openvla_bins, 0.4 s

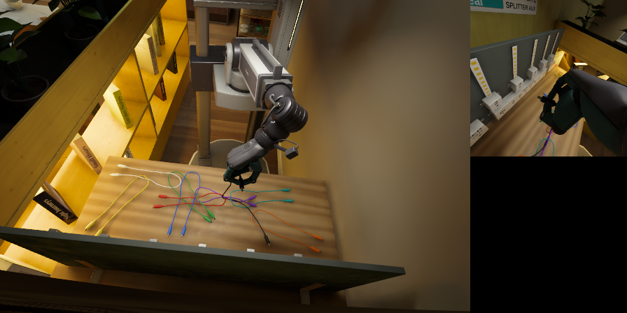R 16 79 650, -4 82 57, -99 6 -15, 0, tips 18 37 105, 20 56 103, 7 33 70, -8 28 64, -17 31 56. Base. Camera 899, 9 -58 -81

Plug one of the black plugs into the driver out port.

126 78 85 123 132 135 1 128 128 128 128 128 128 128 128 128 128 128 128 128 128 128 128 128 128
